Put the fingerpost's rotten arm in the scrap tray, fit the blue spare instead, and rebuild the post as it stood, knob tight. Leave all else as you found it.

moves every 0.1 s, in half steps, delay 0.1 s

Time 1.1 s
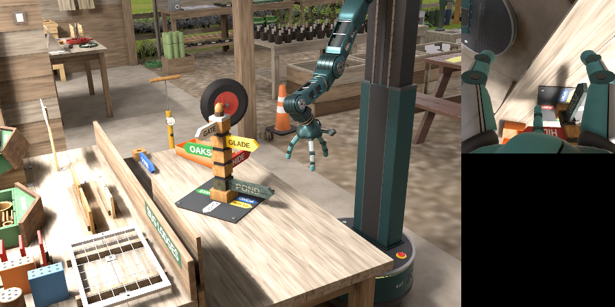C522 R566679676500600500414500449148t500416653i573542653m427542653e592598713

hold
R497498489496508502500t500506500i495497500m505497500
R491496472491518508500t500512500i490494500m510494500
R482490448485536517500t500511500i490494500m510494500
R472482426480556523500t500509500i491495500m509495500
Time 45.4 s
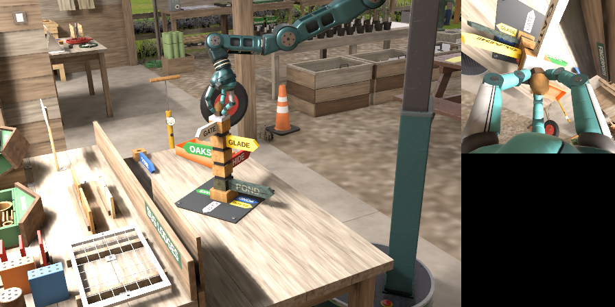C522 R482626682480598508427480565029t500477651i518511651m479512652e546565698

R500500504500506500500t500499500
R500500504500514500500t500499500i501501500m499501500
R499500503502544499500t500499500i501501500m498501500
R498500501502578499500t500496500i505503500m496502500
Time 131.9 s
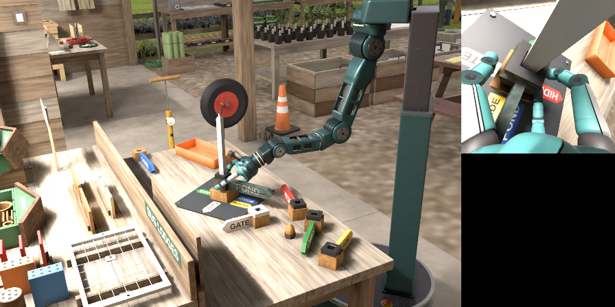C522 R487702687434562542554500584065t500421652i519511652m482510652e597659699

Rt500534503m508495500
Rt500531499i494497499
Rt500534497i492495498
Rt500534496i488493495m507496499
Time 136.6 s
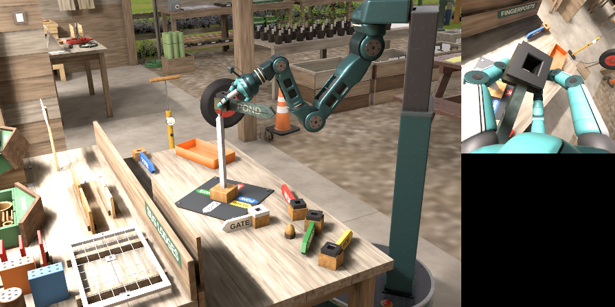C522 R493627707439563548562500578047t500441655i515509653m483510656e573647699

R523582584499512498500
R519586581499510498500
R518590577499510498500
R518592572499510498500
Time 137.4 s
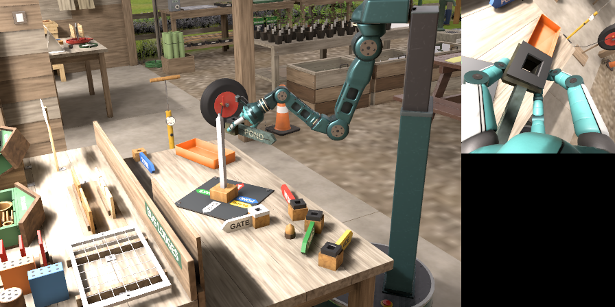C522 R501663739448565556573499568047t500441655i515509653m483510656e601661712

R510604556498506501500
R507606551500506500500
R505606545499504498500
R503598535
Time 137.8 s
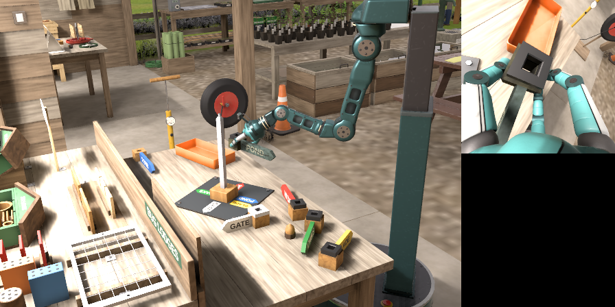C522 R504686752451565558577500564047t500441655i515509653m483510656e608663713

R502588525497502499500
R501568513
R501550504
R499534498500500500500
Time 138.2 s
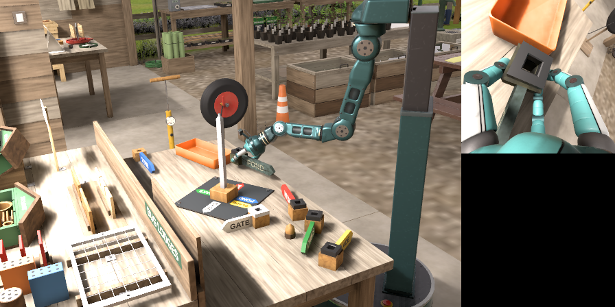C522 R504707759454566559578499563047t500441655i515509653m483510656e607662714

R499522498
R499510498
hold
hold
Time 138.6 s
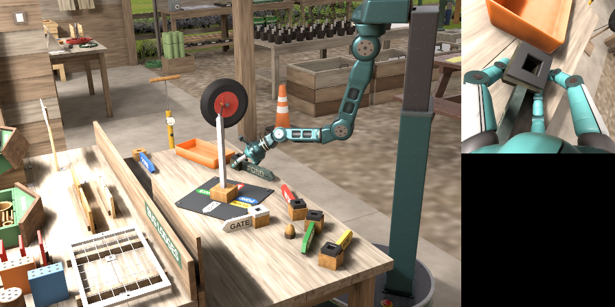C522 R504714759454566559578499562047t500441655i515509653m483510656e606662715

Rt500507500i502501500m493504498
Rt500481497i504502500m492505499
Rt500474494i505503500m492505499
Rt500471492m492505498
Rt500486496i500500501m495503497
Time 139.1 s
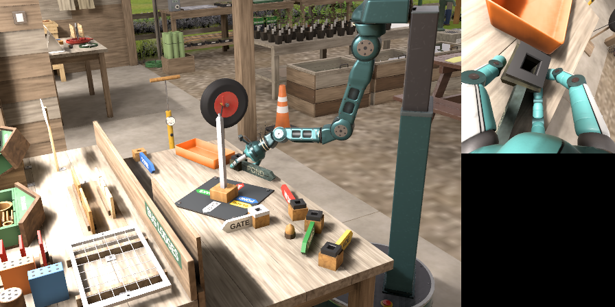C522 R504713759453566559578499563063t500426653i518511653m478512654e606662715

Rt500497501i498499500m499501497
Rt500501503i497498500m504498499
Rt500499501m507496501
R500502500t500499501m508495502
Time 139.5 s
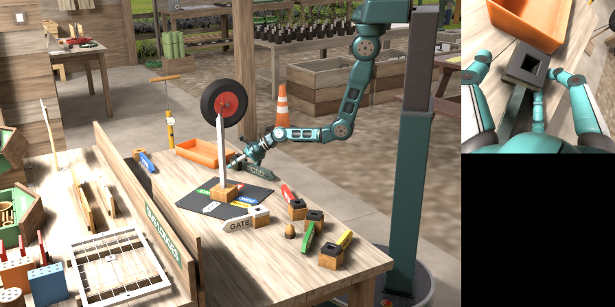C522 R504714759454567559578499563073t500412650i518510654m478513650e606662715

Rt500501500m508495501
Rt500503501i500500499m501499501
Rm498501501
R502498499m494504501
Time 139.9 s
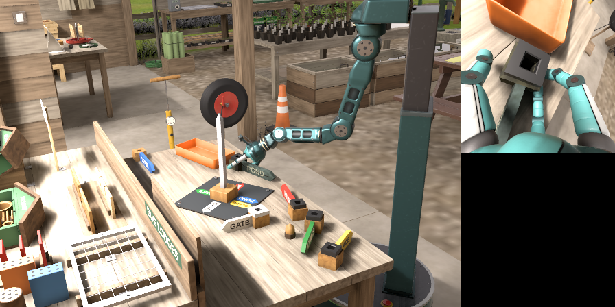C522 R504714759454567559578499563066t500413651i517510654m485509652e606662715

R509492496t500501500m496502500
R516486491t500504501i501501500m498501500
R521476483t500505501
R523468476m501500500
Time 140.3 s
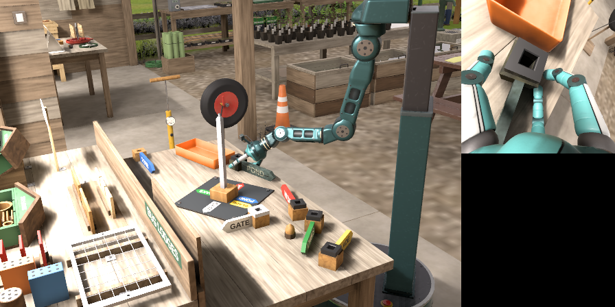C522 R506712758454567558578499563068t500415652i517510653m480511653e608663714

R524462473496500501500t500503501i501501500
R522458474487502501500
R507448484465500493500t500501500
R487444501444498484500
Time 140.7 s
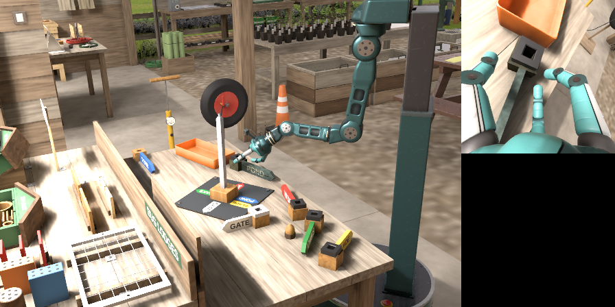C522 R511704753453569556578502562066t500420653i518511653m481511653e615664711

R473456524446494468500
R471478540459490456500
R477492539475492458500
R490500528489496468500
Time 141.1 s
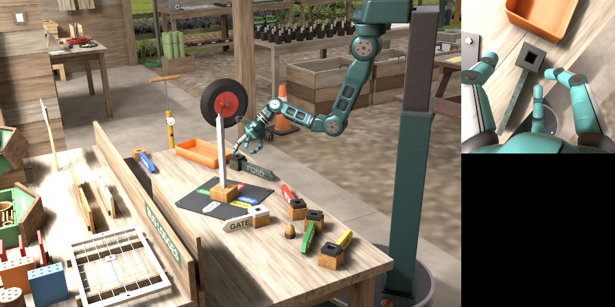C522 R508696755470592525577508563066t500420652i519511653m481511653e596658723

R499500513498498484500
hold
R502500499500500500500
hold
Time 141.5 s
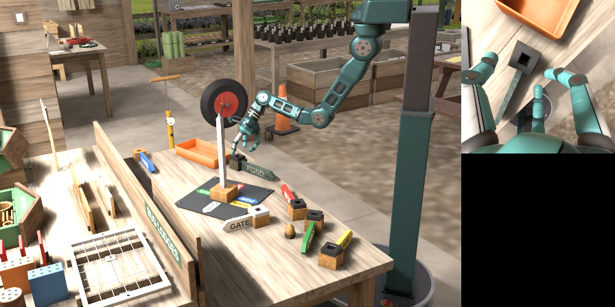C522 R507696759483597520576500564066t500420652i519511653m481511653e587653728

hold
hold
R496518501
R494536502500498500500
